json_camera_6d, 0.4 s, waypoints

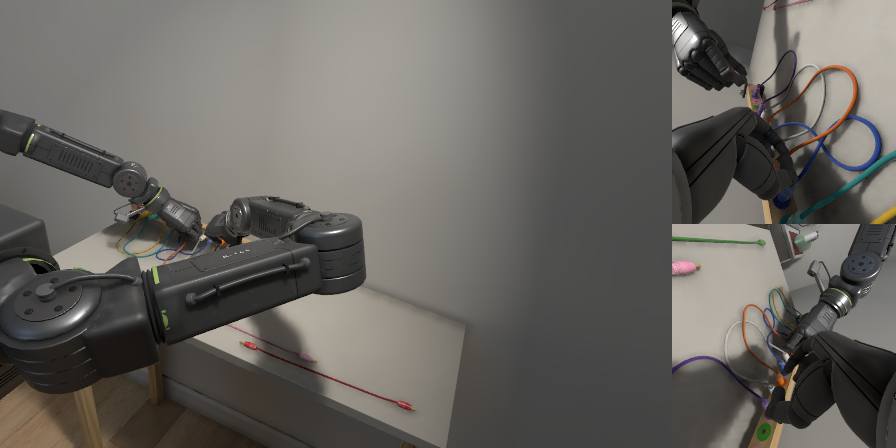R -252 50 979, 0 53 85, -91 -34 21, 10, tips 15 23 90, 14 56 91, 5 37 62, -8 34 55, -18 33 50. L -363 35 1061, 6 55 83, -93 -28 25, 0, tips 15 -32 90, 16 -42 92, 6 -37 60, -8 -34 54, -18 -33 49. Base. Camera 647, 16 -85 -50
{"right": {"position": [-0.252, 0.050, 0.979], "rotation": [-0.404, 0.776, -0.485, -0.915, -0.343, 0.213], "gripper": 0.010, "thumb": [0.015, 0.023, 0.090], "index": [0.014, 0.056, 0.091], "middle": [0.005, 0.037, 0.062], "ring": [-0.008, 0.034, 0.055], "little": [-0.018, 0.033, 0.050]}, "left": {"position": [-0.363, 0.035, 1.061], "rotation": [-0.374, 0.783, -0.496, -0.926, -0.283, 0.252], "gripper": 0.000, "thumb": [0.015, -0.032, 0.090], "index": [0.016, -0.042, 0.092], "middle": [0.006, -0.037, 0.060], "ring": [-0.008, -0.034, 0.054], "little": [-0.018, -0.033, 0.049]}, "base": [0.000, 0.000, 0.000]}

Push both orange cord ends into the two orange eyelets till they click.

{"right": {"position": [-0.252, 0.050, 0.979], "rotation": [-0.403, 0.775, -0.486, -0.915, -0.343, 0.213], "gripper": 0.011, "thumb": [0.015, 0.023, 0.090], "index": [0.014, 0.056, 0.091], "middle": [0.005, 0.037, 0.062], "ring": [-0.008, 0.034, 0.055], "little": [-0.018, 0.033, 0.049]}, "left": {"position": [-0.361, 0.033, 1.067], "rotation": [-0.375, 0.783, -0.496, -0.925, -0.283, 0.252], "gripper": 0.001, "thumb": [0.017, -0.047, 0.080], "index": [0.020, -0.026, 0.080], "middle": [0.006, -0.037, 0.056], "ring": [-0.008, -0.034, 0.051], "little": [-0.017, -0.033, 0.046]}, "base": [0.000, 0.000, 0.000]}
